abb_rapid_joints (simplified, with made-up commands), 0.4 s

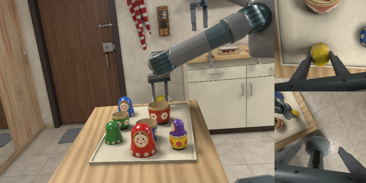R joints 111 15 -79 111 -65 97 -81, 442 12 1311, 0 0 -100, 0 -100 0, 128. L joints 62 47 -77 102 -110 86 8, 580 277 920, 0 0 -100, 72 69 0, 60. Torso joints 842. Base. Camera -365 1520 1461, 64 -71 -29, -76 -64 -11
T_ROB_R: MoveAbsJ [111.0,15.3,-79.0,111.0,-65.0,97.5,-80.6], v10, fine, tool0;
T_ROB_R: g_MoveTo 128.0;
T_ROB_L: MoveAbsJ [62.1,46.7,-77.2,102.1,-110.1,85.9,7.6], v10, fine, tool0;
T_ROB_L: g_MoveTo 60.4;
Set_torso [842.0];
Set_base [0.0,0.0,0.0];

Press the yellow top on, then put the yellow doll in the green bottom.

T_ROB_R: MoveAbsJ [111.1,15.3,-79.0,111.1,-65.0,97.4,-80.6], v10, fine, tool0;
T_ROB_L: MoveAbsJ [66.6,50.7,-74.4,108.5,-104.7,91.7,9.2], v150, fine, tool0;
T_ROB_L: g_MoveTo 50.4;
Set_base [0.0,-0.1,0.0];
